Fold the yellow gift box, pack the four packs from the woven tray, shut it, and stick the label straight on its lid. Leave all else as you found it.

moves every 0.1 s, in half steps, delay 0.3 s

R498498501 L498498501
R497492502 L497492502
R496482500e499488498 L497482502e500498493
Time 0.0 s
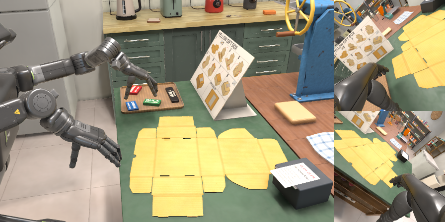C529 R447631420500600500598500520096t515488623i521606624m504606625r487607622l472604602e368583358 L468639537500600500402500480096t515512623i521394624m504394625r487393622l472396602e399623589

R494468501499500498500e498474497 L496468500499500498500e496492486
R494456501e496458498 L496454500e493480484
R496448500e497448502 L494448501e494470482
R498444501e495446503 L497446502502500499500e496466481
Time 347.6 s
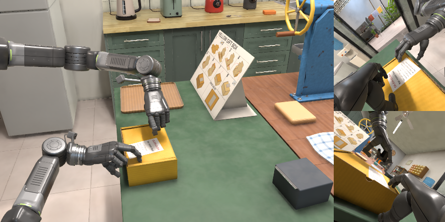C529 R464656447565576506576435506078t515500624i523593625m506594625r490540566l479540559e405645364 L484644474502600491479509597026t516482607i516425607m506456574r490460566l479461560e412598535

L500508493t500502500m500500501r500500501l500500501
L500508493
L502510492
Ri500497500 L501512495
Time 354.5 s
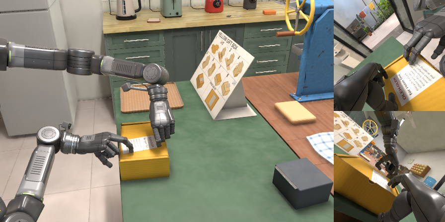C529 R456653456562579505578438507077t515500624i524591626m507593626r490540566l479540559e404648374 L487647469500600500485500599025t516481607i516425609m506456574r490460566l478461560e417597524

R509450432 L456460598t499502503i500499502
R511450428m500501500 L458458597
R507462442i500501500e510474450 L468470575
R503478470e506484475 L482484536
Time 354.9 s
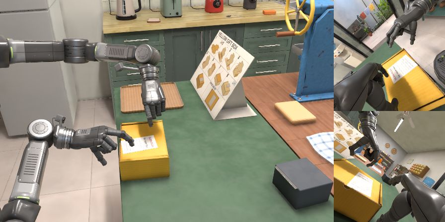C529 R457640444561579506579439507096t515490624i524603625m506604625r490540566l479540559e406645366 L479637489501600500485500599042t515492617i515415618m506456574r490460566l478461560e409592541

Re502494496
L499498498
hold
hold
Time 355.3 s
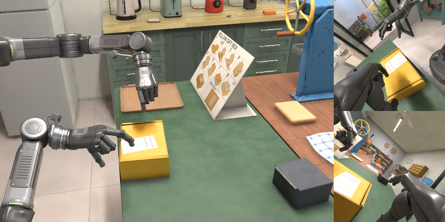C529 R459634434561579506579439507096t515490623i524604625m506604625r490540566l479540559e408640356 L474632502500600500485500599042t515492618i515414619m506456574r490460566l478461560e401590551

hold
R495498499 L495496496
hold
L496496498
hold
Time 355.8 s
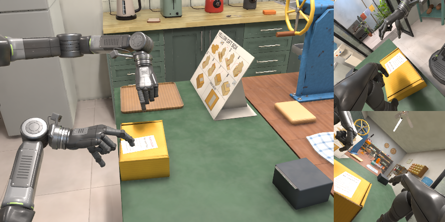C529 R459634435561579505579439507096t515490623i524604625m506604625r490540566l479540559e408640356 L474632501500600500485500599042t515492618i515414619m506456574r490460566l478461560e401590551

hold
hold
hold
hold
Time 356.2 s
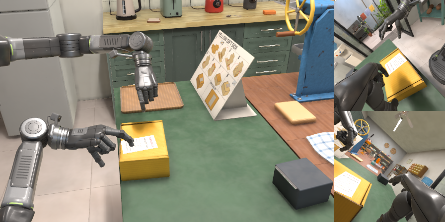C529 R458634434561579505579439507096t515490623i524604625m506604625r490540566l479540559e408640356 L474632501500600500485500599042t515492618i515414619m506456574r490460566l478461560e401590551

hold
hold
hold
hold
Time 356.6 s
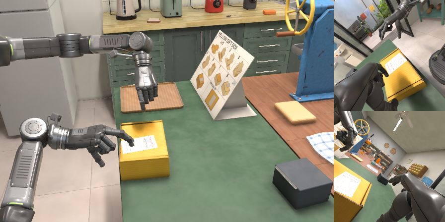C529 R458634435561579505579439507096t515490623i524604625m506604625r490540566l479540559e408640356 L474632501500600500485500599042t515492618i515414619m506456574r490460566l478461560e401590551

done
